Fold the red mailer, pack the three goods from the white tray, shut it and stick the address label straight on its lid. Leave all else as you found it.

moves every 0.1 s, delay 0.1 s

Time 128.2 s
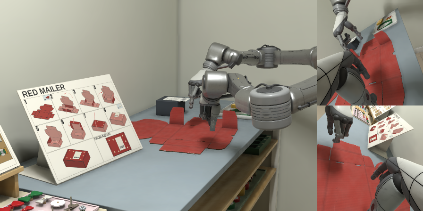C513 R537604707499600499423499437058t510500634i516602635m507547581r489543572e621565783 L545616649499599514505514401023t515476622i517422623m507453581r489457572e573571534

R497539494 L501516499
R501542499 L502502501
R502541501
R502530501
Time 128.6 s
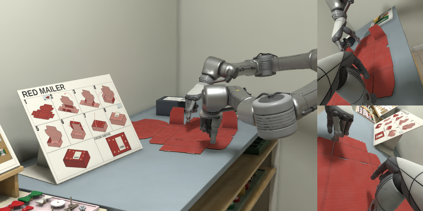C513 R536623705499600499424499435058t510500634i516602635m507547581r489543572e621575781 L545623649499599514505514401023t515476622i517422623m507453581r489457572e573573534

R501513500
hold
hold
hold
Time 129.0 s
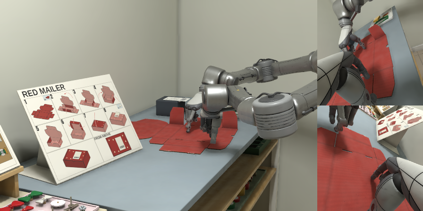C513 R536626705499600499424498435058t510500634i516602635m507547581r489543572e621578780 L545623649500599514505514401023t515476622i517422623m507453581r489457572e573573534

hold
R501499501
R502498502 L501499501
hold
hold
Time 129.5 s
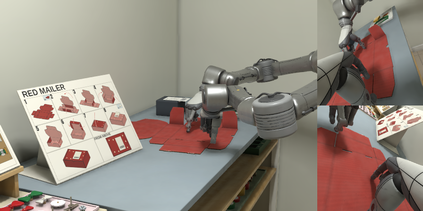C513 R536626705499600499424498435058t510500634i516602635m507547581r489543572e622577781 L545623649500599514505514401023t515476622i517422623m507453581r489457572e573573534

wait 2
R501502500
R501505500
R501507500
R501508500
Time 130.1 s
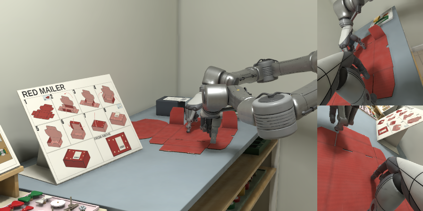C513 R536627705498600499424498435059t510500634i516602635m507547581r489543572e622578780 L545623649499599514505514401023t515476622i517422623m507453581r489457572e573573534

R502510501
R502513501t500502500
hold
hold
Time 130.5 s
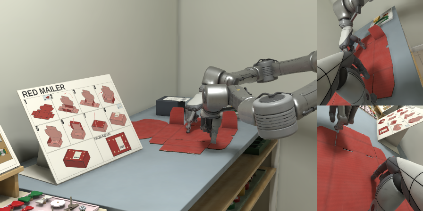C513 R536627705498600500424499435060t510498633i516602635m507547581r489543572e621578780 L545623649499599514505514401023t515476622i517422623m507453581r489457572e573574534

Rt500503500
Rt500504501
R502513502 L500501501
R502515502t501504501 L500506501
R502517502t501505501 L501512500
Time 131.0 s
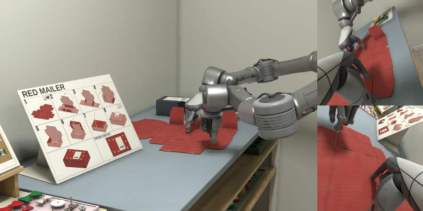C513 R536627705499600500424499435060t510498633i516602635m507547581r489543572e621578780 L545624649499599514505514401023t515476622i517422623m507453581r489457572e573574534

R502518502 L500516500
R502519502t501506501 L500516500
L500510501
Rt501507501
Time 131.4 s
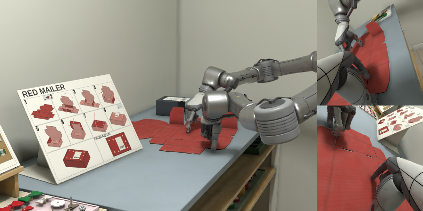C513 R536627705498600500424499435060t510498633i516602635m507547581r489543572e621578780 L546630648500599514505514401023t515476622i517422623m507453581r489457572e574578535

L500500504
Rt501508501 L501500507
L502500509
Rt501509502 L502500509t500500501
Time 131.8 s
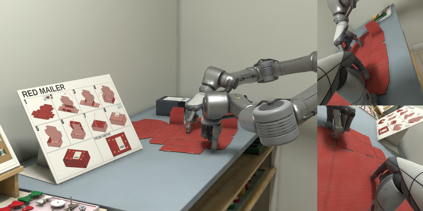C513 R536627705498600500424499435060t510498633i516602635m507547581r489543572e621578780 L546630650499599514505514401025t515478622i517422623m507453581r489457572e573579536

Ri501500501
Rt502510502 L502500504t501495500
L501498503t501493500
R503520502t500506501i500497500m500500499r500500499 L501494503t501492499
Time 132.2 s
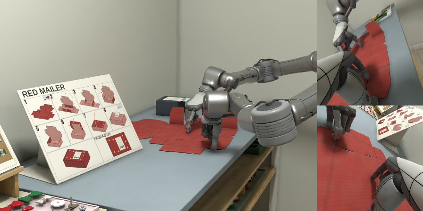C513 R535627705498600500424499435060t510498634i516601636m507547581r489543572e621578780 L546629651499599513504513401028t514482623i517422623m507453581r489457572e573579537

Rt500510501i500491500m500500497r500500497 L502490504t502491499
Rt501517501i501484500m500500496 L502486505t502490498
Rt501520501i501482501r500500497 L502484507t502489498
Rt501518501i501486501m500500497r500500497 L503482509t502487498
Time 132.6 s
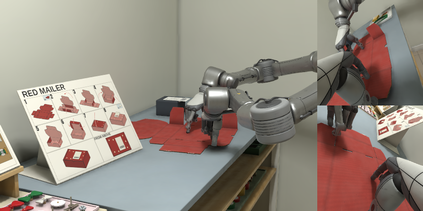C513 R535627704498600500424499435061t510497634i516600635m507547577r489543568e621578780 L547623652499599514504514401028t514482623i517422623m507453581r489457572e572576537

Rt501514501i501490501m500500497r500500497 L504483511
Rt501511501i501492501m500500497r500500497 L505484514t503485497
Rt501509501i501494501m500500497r500501497 L506485517t503484497
Rt500508501i500496501m500500497r500501497 L506487520t503483497
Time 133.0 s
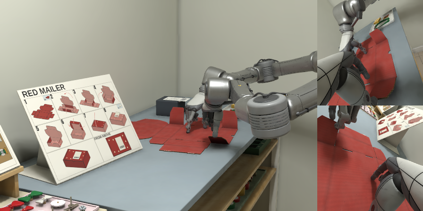C513 R535627704498600500424498435061t510497633i516601635m507547573r489544564e621579780 L548616657499599513504513401023t515477621i517422623m507453581r489457572e569574540

Rt500507501i500497501r500501499 L506490521501499500500
R503520502t500505501i500498501m500500501r500500501 L506494521t502488499
R503521502m500500503r500500503 L506497522
L506496521t500499501
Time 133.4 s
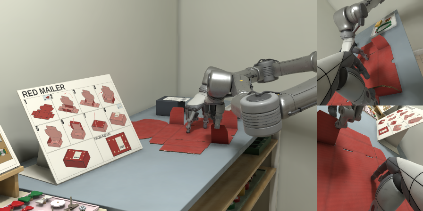C513 R535627705498600500424498435060t510497633i516601636m507547573r489544565e621578780 L550613664499599514505514401012t517466620i517422623m507453581r489457572e565576547

R503521503t500508501i500495500 L506499521t500502501
Rt501510501i501492500m500500499r500500499 L506501521t499505501
Rt501511501m500500497r500501497 L506505521t499506501
Rt501510501i501493501 L506509520t499506501
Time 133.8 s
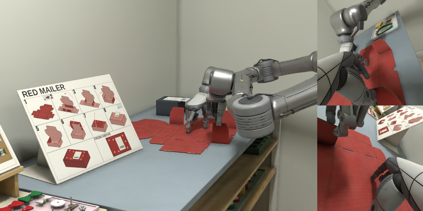C513 R535627705498600500424499435061t510497633i516601635m507547573r489545565e621578780 L553613672499599514505514401016t516470621i517422623m507453581r489457572e562579554

Rt500508501i500495501m500501497r500501498 L506512519t499505501
Rt500507501i500496501m500501500 L505514518t499505501
Rt500506501i500497501m500500502r500499501 L505517518
Rt500505501i500498501m500499503r500499503 L505519517
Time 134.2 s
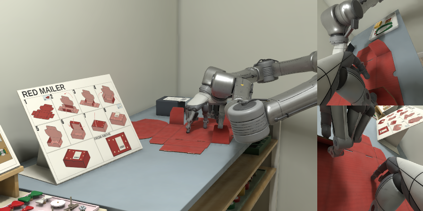C513 R535627705498600500424499435061t510497633i516601635m507548573r489545564e621578780 L556620681499599514505514401023t515476622i517422623m507453581r489457572e560585561

Rm500499503r500499504 L504519514t500502500
Rt500504501i500499500m500500503 L502517511t500501500
Rt500506501i500497500 L501515507
Rt500508501i500495500m500500501 L501511504t500499500
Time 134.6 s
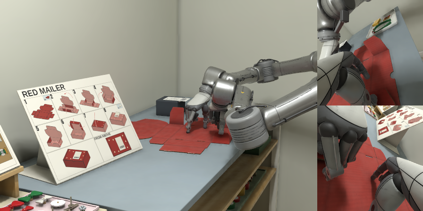C513 R535627704498600500424499435061t510497633i516601635m507547576r489544567e621578780 L557626684499599514505514401024t515478622i517422623m507453581r489457572e561591566

Rt500508501i500496501m500500499r500500499 L500506502
Rt500506501i500497501 L500504502
Ri500498501
Rt500505501m500500501r500500501 Lt500498501
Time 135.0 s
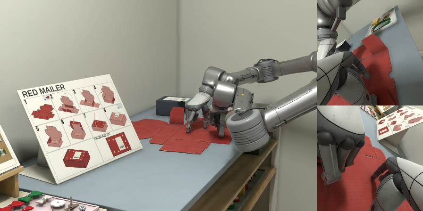C513 R535627704498600500424498435060t510497633i516601636m507547575r489544566e621578780 L557627685499599514505514401025t515478622i517422623m507453581r489457572e561592566

Rt500506501 L500502501t501497501
Rt501507501i501496500 L500492499e497491498
Rt501509501i501495500m500500499r500500499 L499481497t501496501
Rt501509501m500500497r500500498 L496474490
Rt500507501i500496501 L494474483t500499500
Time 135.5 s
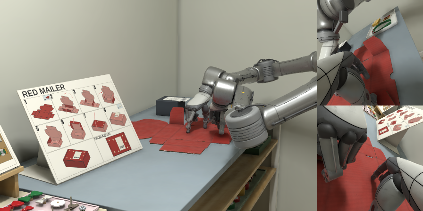C513 R535627705498600500424499435061t510498633i516602635m507547575r489544566e621578780 L556620683499599514505514401021t515475623i517422623m507453581r489457572e560586564

Ri500497501m500500499 L492478478t500501499
Rt500505501m500500501r500500501 L492482478
Ri500498501m500500502 L493486480
Rt500504501m500500503r500500502 L493488483t500501500
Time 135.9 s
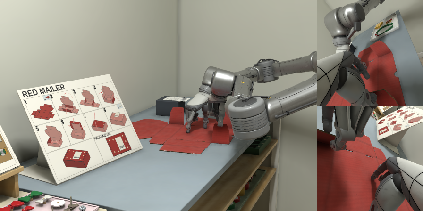C513 R535627705498600500424499435060t510497633i516601635m507547574r489544566e621578780 L553612674499599514505514401022t515476622i517422623m507453581r489457572e561578555

Ri500499500r500499502 L487484482
Rt500506501i500498500m500500502 L478480482
Rt501510501i501494500m500500499r500500499 L463484488
Rt500509501i500495501m500500497r500501498 L452494498
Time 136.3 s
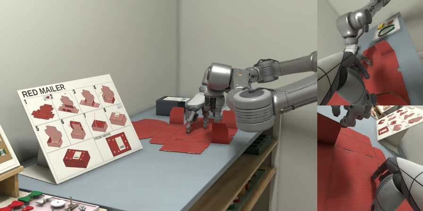C513 R535627705498600500424499435060t510497633i516601635m507547577r489544568e621578780 L545606667499599514505514401023t515476622i517422623m507453581r489457572e562570550

Rt500507501i500496501 L446499504
Ri500497501m500500499 L445500505
Rt500505501i500498500m500500501 L445500504
Rm500500502r500499501 L446500503
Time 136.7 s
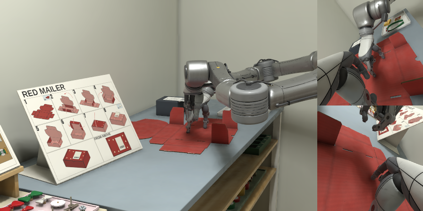C513 R535627705498600500424499435060t510497633i516601636m507547574r489545566e621578780 L525605668500599514505514401023t515476622i517422623m507453581r489457572e558569557

Ri500499500m500500502r500499502 L446500503
Rm500500502 L447502503
Rt500504501m500500502r500500502 L453509502
L462517499
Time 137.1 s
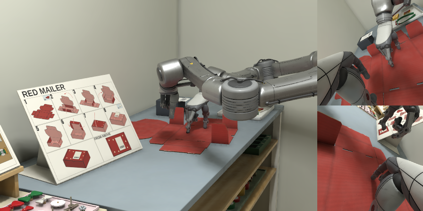C513 R535627704498600500424499435061t510497633i516601635m507547576r489544568e621578780 L503606668500599515505515401023t515476622i517422623m507453581r489457572e554569569

L475532495
Rm500500501r500500501 L487543491e502518504
L495544491
Rm500500501 L498535495
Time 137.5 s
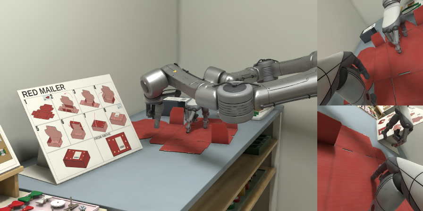C513 R535627704498600500424499435061t510497633i516601635m507547578r489544569e621578780 L494619665500599514505514401023t515476622i517422623m507453581r489457572e554575571

L499527499
L500520500
L500512500
L500505501
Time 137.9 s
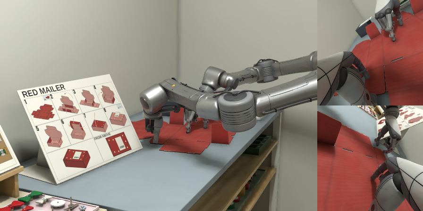C513 R535627704498600500424499435061t510497633i516601635m507547578r489544570e621578780 L494629664499599514505514401023t515476622i517422623m507453581r489457572e555580572

Ri500500501r500500501
hold
hold
Rt500507501i500497500r500500499
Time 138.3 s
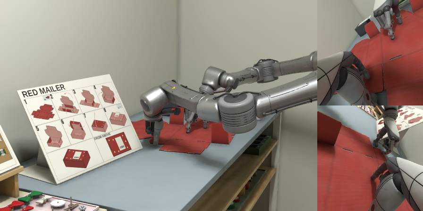C513 R535627705498600500424498435060t510497633i516601636m507547578r489544570e621578780 L494630665499599514505514401023t515476622i517422623m507453581r489457572e555580572

Rt501511501i501492500m500500498r500500497 L499501501
Rt501516501i501488501m500500497
Rt501515501i501489501m500500497r500500497 L499501501
Rt501512501i501492501m500500497r500500497
Rt500509501i500494501m500500497r500500497
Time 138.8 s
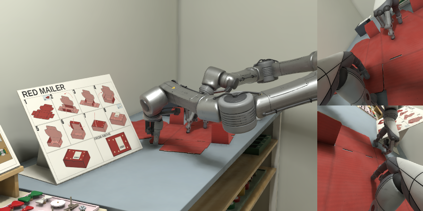C513 R535627705498600500424499435060t510498633i516601635m507547575r489544567e621578780 L494630665499599514505514401023t515476622i517422623m507453581r489457572e555580572

Rt500508501i500496501m500500497r500501497
Rt500506501i500497501r500501499 L500501503
Rt500505501i500498500m500500501r500500501 L501501506
Rm500500503r500500503 L502501508
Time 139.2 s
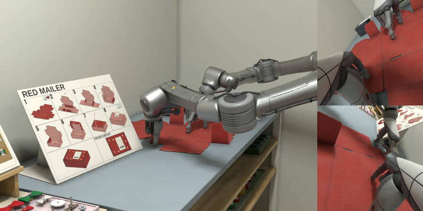C513 R535627705498600500424499435060t510497633i516601636m507547573r489545564e621578780 L494630666499599514505514401023t515476622i517422623m507453581r489457572e555580573

Rt500506501i500497500 L503502508
Ri500498501 L502502507
Rt500506501m500500501 L502502505
Ri500499501m500500501r500499501 L502500503t501495500
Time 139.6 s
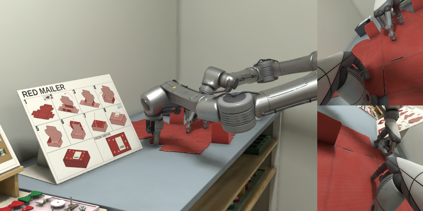C513 R535627704498600500424498435061t510497633i516601636m507547575r489545567e621579780 L494629667499599514505514401027t515481622i517422623m507453581r489457572e555580574

L502497503t501493500
R503521502499500499500t501508501i501496500 L501492503t501492500
Rt501510501i501494500m500500498r500501499 L501488504t502491499
Rt501511501m500500497r500501497 L502485506t502490499
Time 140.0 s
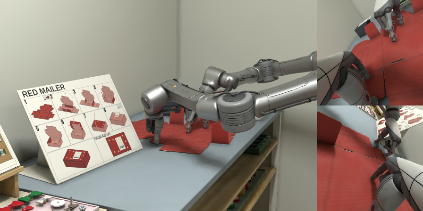C513 R535627704498600500424499435061t510497633i516601635m507547576r489544567e621578780 L495627668499599514505514401028t514481623i517422623m507453581r489457572e554579574

Rt501510501i501495501m500500497 L502484508t502489498
Rt501508501i501496501m500500498 L503483511t502488498
Rt501507501i501497501 L504484513t502487498e496490506
Rt501506501i501498501m500500501r500500501 L505485516t503486497
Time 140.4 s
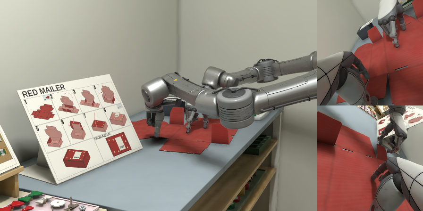C513 R535627704498600500424499435061t510497633i516601635m507547573r489545565e621578780 L495619670499599514505514401027t514481623i517422623m507453581r489457572e553575574

Rt501505501m500500502r500500502 L506487519t503485497
Ri501499501m500500503r500499503 L507490521
Ri501499500m500500503 L507494522t503485498
Ri501498500 L507498524t502487500
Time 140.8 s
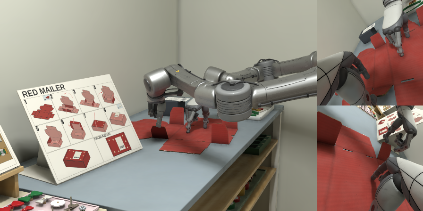C513 R535627704498600500424498435061t510497633i516601636m507547575r489544567e621579780 L497613675499599513505513401021t516475620i517422623m507453581r489457572e552571578

Rt501508501i501496500 L506501524t501492501
Rm500500499r500501499 L506503522t500499502
Rt500506501i500497501 L506505521t499505503
Ri500498501 L506507521t498509504
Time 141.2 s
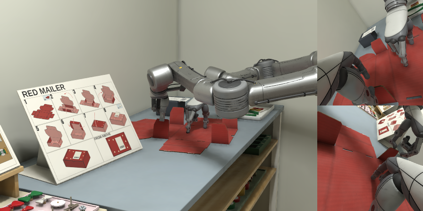C513 R535627705499600500424499435060t510498633i516602635m507547576r489544567e621578780 L500612684499599514505514401009t518463619i517422623m507453581r489457572e551572584

Rt500505501r500500501 L506510520t498511504
Rt500504501m500500501 L506513519t498513505
Rm500500502r500499502 L505515518t498511503
L505516518t499507501e500505514
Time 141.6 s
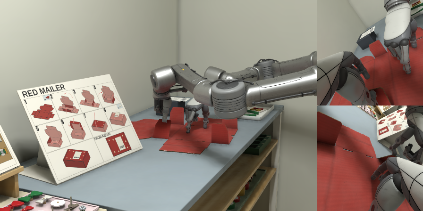C513 R535627705498600500424499435060t510497633i516601636m507547576r489544568e621578780 L502616692499599514505514401021t515475623i517422623m507453581r489457572e551574589

Rt501506501i501498500 L505519517t499504500
Rt501507501i501496500m500500499r500500499 L504519515
Rt501508501m500500498r500501498 L504519512
R503521502t501507501i501497501 L502516509t500499499
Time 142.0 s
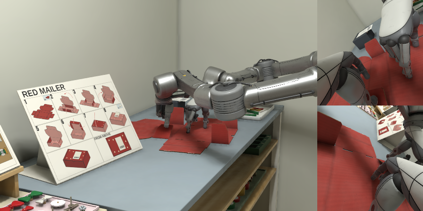C513 R535627704498600500424499435061t510497633i516601635m507547576r489544568e621578780 L505624699499599514505514401027t514480624i517422623m507453581r489457572e551577594

Rt500506501 L501513506t501498499
Ri500498501 L500509503t501497499
Rt500505501m500500501r500499501
Rt500504501i500499500 Lt501496500
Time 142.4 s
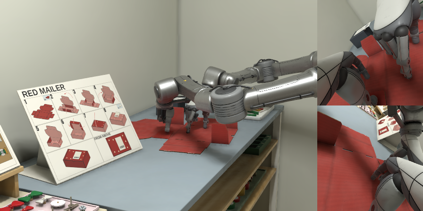C513 R535627704498600500424499435061t510497633i516601635m507547576r489544568e621578780 L505627700499599514505514401026t515479622i517422623m507453581r489457572e552579596

Rm500500502r500499502
Lt501495500
Rm500500502 L500498501t501495501
Rr500500501 L500487500
L498477494t500497501
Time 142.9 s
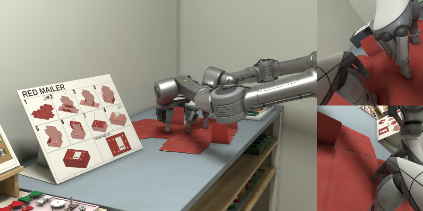C513 R535627704498600500424499435061t510497633i516601635m507547578r489543569e621578780 L505625700499599514505514401021t516475622i517422623m507453581r489457572e552578595

L495473486
L493476479t500501500
L492480477t500502499
L492485478
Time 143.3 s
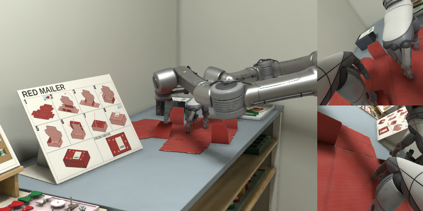C513 R535627704498600500424499435061t510497633i516601635m507547578r489543570e621578780 L503615693498599514505514401021t516475622i517422623m507453581r489457572e551573589

Rr500500501 L493489481t500502500
L495488479
L496482472e500486478
L502483463e503487467
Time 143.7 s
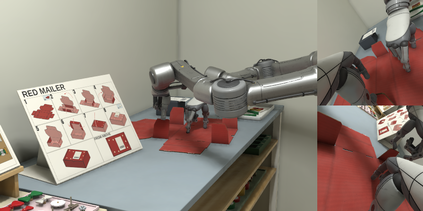C513 R535627704499600500424499435061t510497633i516601635m507547578r489543570e621578780 L500607681498599514505514401022t515476622i517422623m507453581r489457572e551570581

L509491455
L515501451
L517503450500501499500
L518504451
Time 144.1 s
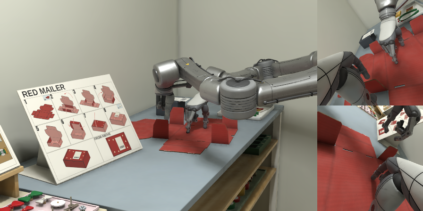C513 R535627704498600500424499435061t510497633i516601635m507547578r489543570e621578780 L506606664498599515505515401023t515476622i517422623m507453581r489457572e556568561

L517504451
L516507453
L514511458
L511522469e517502474
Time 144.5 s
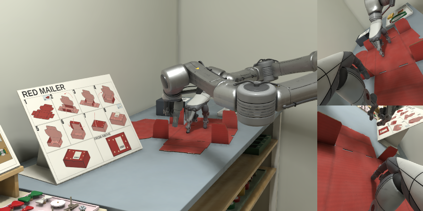C513 R535627704498600500424499435061t510497633i515601635m507547578r489543570e621578780 L513609644498599515505515401023t515476622i517422623m507453581r489457572e565568543

L506535482
Rm500500501 L502541492
L500537498
L500529501
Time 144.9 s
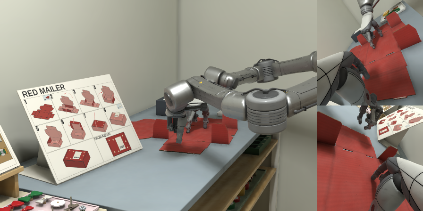C513 R535627704498600500424499435061t510497633i515601635m507547579r489543570e621578780 L514625639499599515505515401023t515476622i517422623m507453581r489457572e569574540

L500523502
L500515501
L500508501
hold
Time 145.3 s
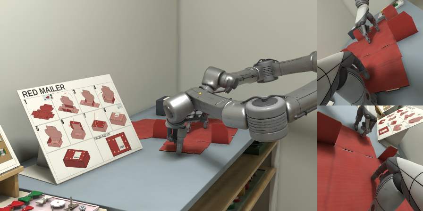C513 R535627704498600500424499435061t510497633i515601635m507547579r489543570e621578780 L515630639499599514504514401022t515476622i517422623m507453581r489457572e569577541

hold
L501502504
L502502508
L502502510
L502502509
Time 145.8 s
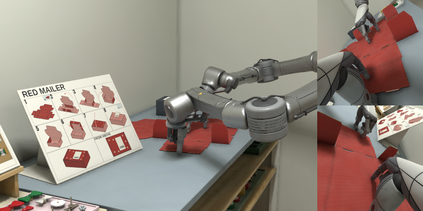C513 R535627704498600500424499435061t510497633i515601635m507547579r489543570e621578780 L515630640499599514504514401023t515476622i517422623m507453581r489457572e568577542

L501502506
hold
L501500503t501496500
L501497503t501495500
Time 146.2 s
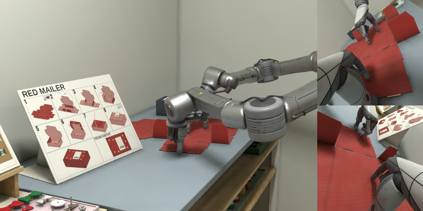C513 R535627704498600500424499435061t510497633i515601635m507547579r489543570e621578780 L515629642499599514504514401026t515480622i517422623m507453581r489457572e568577542

L501493503t501494500
L501489503t501493500
L501486504t501492499
L501484505t502491499
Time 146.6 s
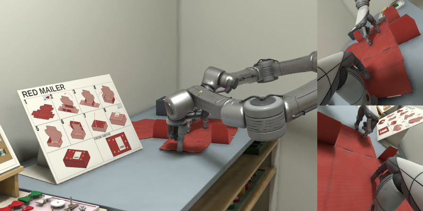C513 R535627704498600500424499435061t510497633i515601635m507547579r489543570e621578780 L515627642499599514504514401026t515480623i517422623m507453581r489457572e568576542

L502481507
L502480508t502490498
L503480510t502490498e496489502
L504480513t502490498
